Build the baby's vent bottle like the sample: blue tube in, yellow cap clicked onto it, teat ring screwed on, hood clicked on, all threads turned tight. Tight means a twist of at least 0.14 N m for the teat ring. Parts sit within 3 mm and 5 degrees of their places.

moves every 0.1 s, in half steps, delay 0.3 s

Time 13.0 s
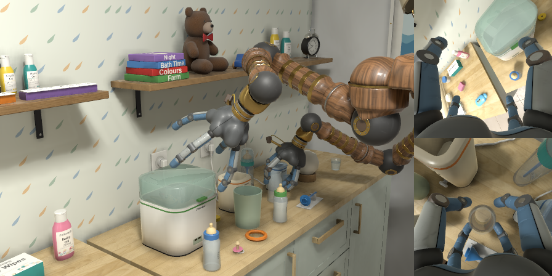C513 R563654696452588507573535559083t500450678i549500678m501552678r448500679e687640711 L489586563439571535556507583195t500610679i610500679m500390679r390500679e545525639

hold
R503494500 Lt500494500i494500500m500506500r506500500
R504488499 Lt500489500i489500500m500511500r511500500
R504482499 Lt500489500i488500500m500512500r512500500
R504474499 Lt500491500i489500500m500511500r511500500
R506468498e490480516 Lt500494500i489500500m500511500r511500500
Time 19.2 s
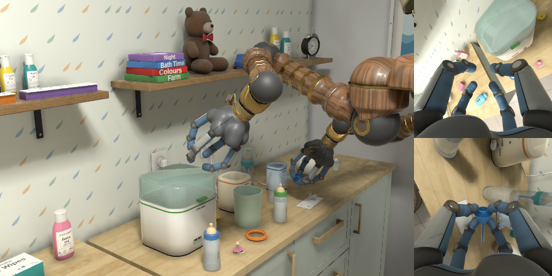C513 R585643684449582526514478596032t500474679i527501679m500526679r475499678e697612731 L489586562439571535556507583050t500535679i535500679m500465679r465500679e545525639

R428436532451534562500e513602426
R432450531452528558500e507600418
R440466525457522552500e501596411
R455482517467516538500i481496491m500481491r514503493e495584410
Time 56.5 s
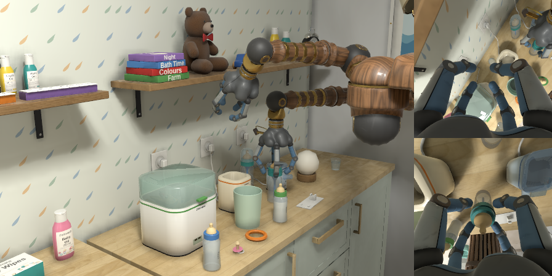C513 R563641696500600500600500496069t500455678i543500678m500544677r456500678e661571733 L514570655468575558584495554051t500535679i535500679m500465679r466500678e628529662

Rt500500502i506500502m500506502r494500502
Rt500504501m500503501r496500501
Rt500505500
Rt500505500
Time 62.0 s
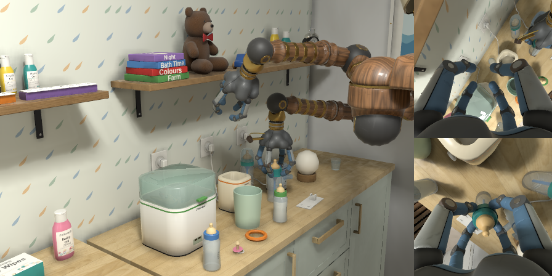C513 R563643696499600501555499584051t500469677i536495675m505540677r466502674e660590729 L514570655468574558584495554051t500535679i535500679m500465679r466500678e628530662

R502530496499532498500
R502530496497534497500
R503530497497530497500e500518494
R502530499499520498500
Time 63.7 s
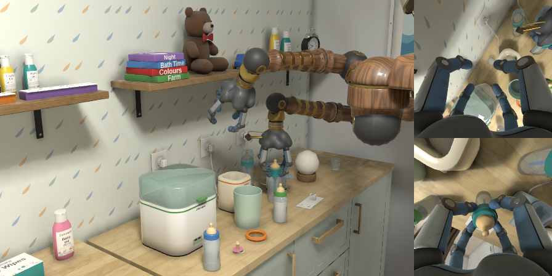C513 R563643696500600501578499563051t500469678i536495676m504540677r466501675e659592728 L511580659468576557584495555072t500546679i546500679m500454679r454500679e627535664

R500502497t500511495i486501495m499483494r513500495 L489534512496500498500e492494499
R499496498t500499500i500499500m501500500r501500500 L474582528493498495500e474538516
R499494498t500499500i501500500r499500500 L460610539494498492500e458558525
R500494500t500499500i501500500m500501500r499500500 L455614543494498490500
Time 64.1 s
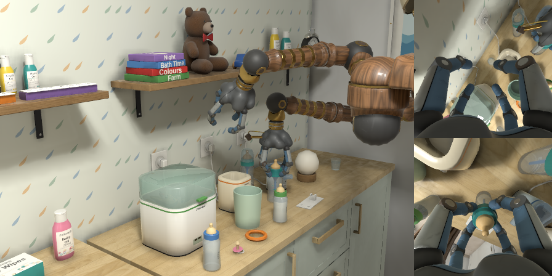C513 R563643696500600501578500563052t500469678i536496676m503540677r466501675e660593728 L511580659468576557584494555072t500546679i546500679m500454679r454500679e629526661

R500494500t500499499i501500499m500501499r498500499 L455608543491498486500
R502494499t500497499i502500499m500503499r497500499 L455606543488498486500
R502484499t500485500i511503501m498510500r487500501 L454606544486498483500e429558512
R502470499t500487501i512504502m497510501r487499503 L453606547479500478500
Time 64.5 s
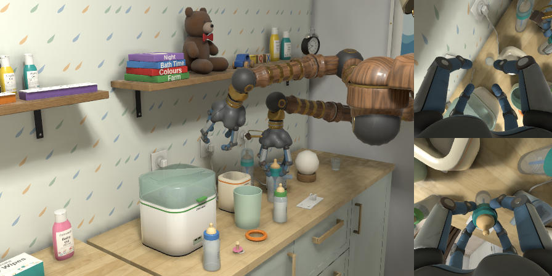C513 R563642696500600500578500563057t500466678i539495677m504542678r464501676e660592728 L504601668472580553583493556072t500546679i546500679m500454679r454500679e621535665

R502452499m497506501r491499503e494456508 L458596546474504475500
R503438500i503502501m498500501r498499502e500428516 L466584544468508472500
R510434512500496506500t500499500i499501501m499497501r500500501e518444519 L475570539466508472500e410566492
R523440528499490517500i498501501e550480526 L486562533464510473500e413570490
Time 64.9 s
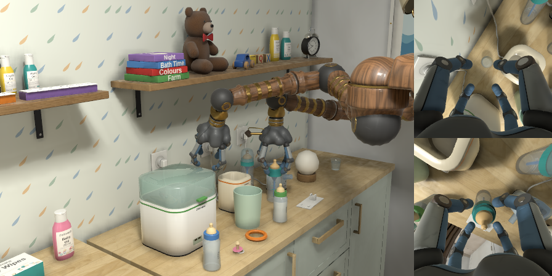C513 R563638696499600500578500563076t500454678i547498677m502550678r454501677e659591729 L494625678484589542581488558072t500546679i546500679m500454679r454500679e607548668

R541456546502482527500e592508535 L494552524471508478500
R560476562510474536500e627530536 L500534516483506486500
R574492563518468537500e649540531 L505520506492504494500
R585496554530462535500e656536520
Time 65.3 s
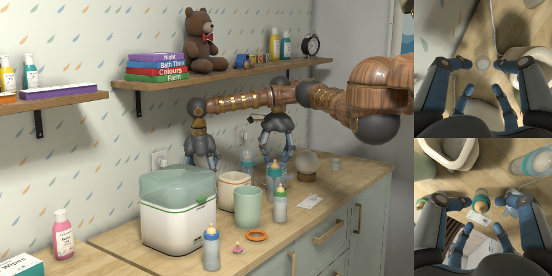C513 R565625699494600500576505565078t500452679i550500678m501549679r451500679e665580733 L489642686506598517582485556073t500546679i547500679m500454679r454500679e589560667

R590500545540458529500e657530509 L500500497
R592506538546456521500e650538494
R593510536550456516500e641572472
R592512538550458510500e638578459
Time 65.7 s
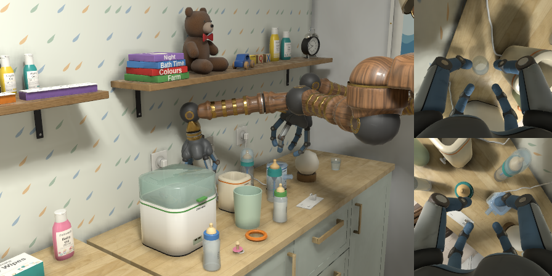C513 R579622713466594509555512583077t500452678i549500679m501549679r451500679e696586740 L489648688514599507582485555073t500546679i547500679m500454679r454500679e582565666

R589514540546464505500e632580446
R570508530534474503500e596576443
R545504519521486500500e557550459
R521504509510494499500
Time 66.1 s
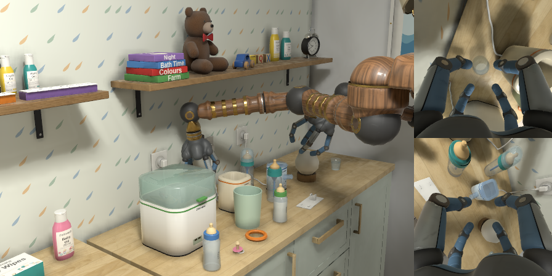C513 R599623722448581527524483596077t500452678i549500679m501549679r451500679e729599735 L489648688513599507582485555073t500546679i547500679m500454679r454500679e582565665

R506502500504498499500
hold
hold
hold
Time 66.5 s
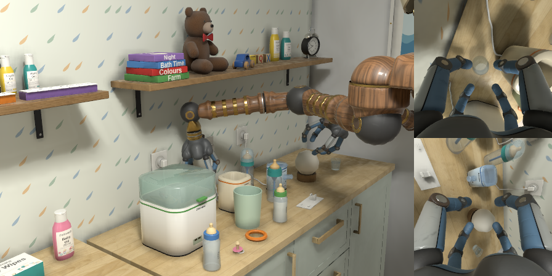C513 R610625728442574534512466593077t500452678i549500679m500549679r451500679e745610725 L489648688513599507582485555073t500546679i547500679m500454679r454500679e582565665

hold
L502498499
L502498499
hold
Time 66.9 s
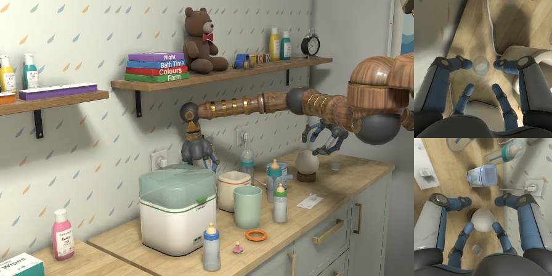C513 R610625728442574534511466593077t500452678i549500679m500549679r451500679e745609725 L489648688513599507582485555073t500546679i547500679m500454679r454500679e582565665

hold
L500508497
L500520497
L500540497
L500552497
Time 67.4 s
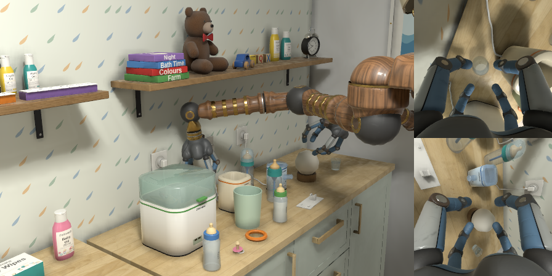C513 R610625728442574534511466593077t500452678i549500679m500549679r451500679e745609725 L489648688513599507582485555073t500546679i547500679m500454679r454500679e582565666

L502558496
L502554496e490530495
L500546497e488524495
L500536497t500498500i497500500m500503500r502500500e490520495
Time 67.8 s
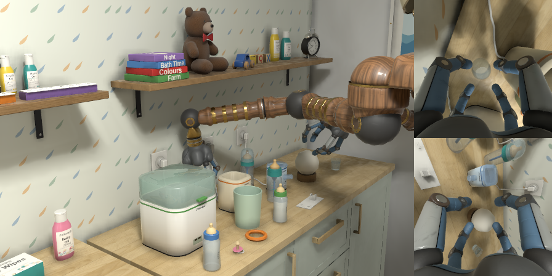C513 R610625728442574534511466593077t500452678i549500679m500549679r451500679e745609725 L489656688513599507582485555073t500546679i547500679m500454679r454500679e582570665

L500526497t500495500i495500500m500505500r504500500
L500514497i495500500
Lt500496500i495500500m500505500r504500500
L500500497t500496500i495500500m500505500r504500500
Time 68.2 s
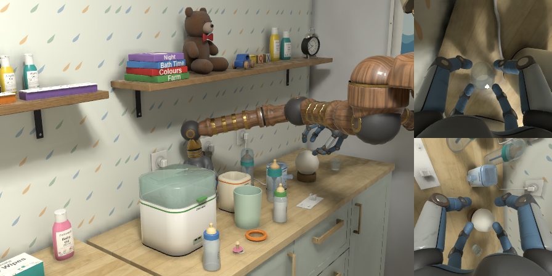C513 R610625728442574534511466593077t500452678i549500679m500549679r451500679e745609725 L489666688514599507582485555072t500546679i546500679m500454679r454500679e581575665

Lt500496500i495500500m500505500r504500500
Lt500496500i494500500m500505500r504500500
Lt500501500i499500500m501500500r504500500
Lr504500500
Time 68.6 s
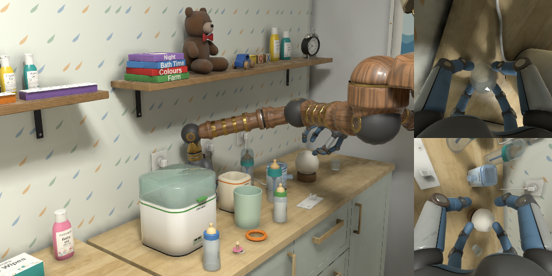C513 R610625728442574534511466593077t500452678i549500679m500549679r451500679e745609725 L489669688513599507582485555060t500540679i540500679m500460679r459500679e580576664

L499498496t500494498i490500497m501509497r507500498
L499488496500496500500t500483494i476500490m500523490r520500491
L499474490500490500500t500475489i464500481m500535482r532500483
L501450476500476500500t500475488i463500479m500537480r535500481
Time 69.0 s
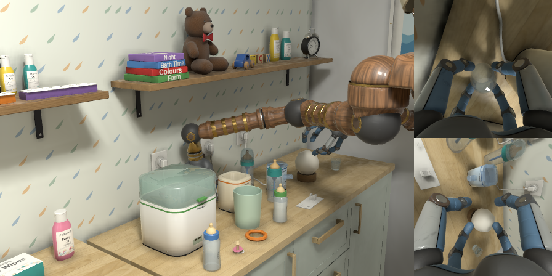C513 R610625728442574534511466593077t500452678i549500679m500549679r451500679e745609725 L489668688513599507582485555059t500540679i539500680m500461679r462500679e581576664

L499430459500460500500
L505416438500440500500r533500482e526446509
L516412423500424500500e536440512
L533414415500422500500e550442510
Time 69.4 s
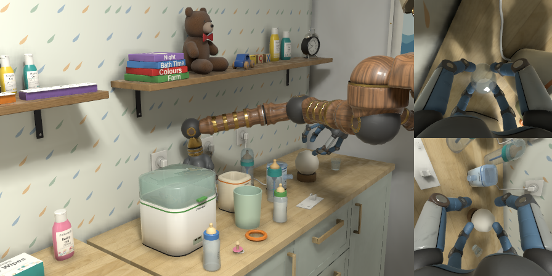C513 R610625728442574534511466593077t500452678i549500679m500549679r451500679e745609725 L489661685512599509574485565053t500537678i536500679m500464679r464500678e582573665

L550420416499430498500e563450510
L570426431499446498500e575456508
L584428450499466498500e582454504
L598438477497490497500
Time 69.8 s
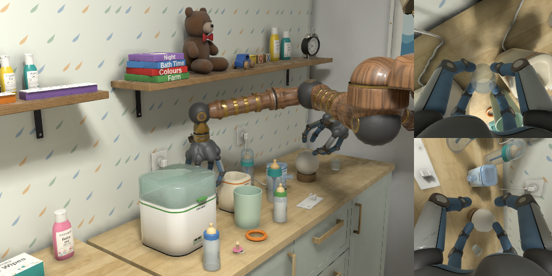C513 R610625728442574534511466593077t500452678i549500679m500549679r451500679e745610725 L494642669505599515529484594053t500537678i536500679m500464679r464500678e592560668

L605442503497512497500
R499498498 L605452532497534497500e596474493
L603462554497548497500e592474488
L601470570497556497500e586480485
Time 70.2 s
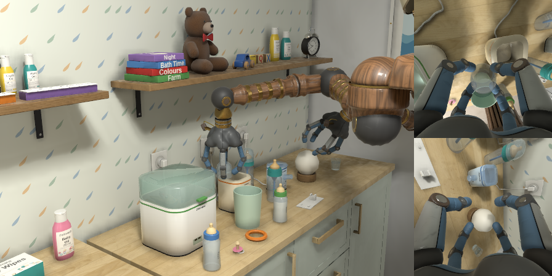C513 R610625728442574534511466593077t500452678i549500679m500549679r451500679e745609725 L513627661502599517510483598053t500537678i536500679m500464679r464500678e611550668

L598478579499560498500e580488483
L596484583499560498500e571494482
L595488582496556498500e564500483
L587496576496550498500e552504485
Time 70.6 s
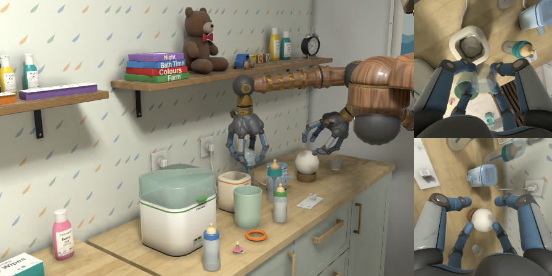C513 R610625728442574534511466593077t500452678i549500679m500549679r451500679e745609725 L536620673508599513544484588053t500537678i536500679m500464679r464500678e632544665

L577504566497542497500e539504488
L554508546499528498500
L533506527499516498500
L515504508502508499500
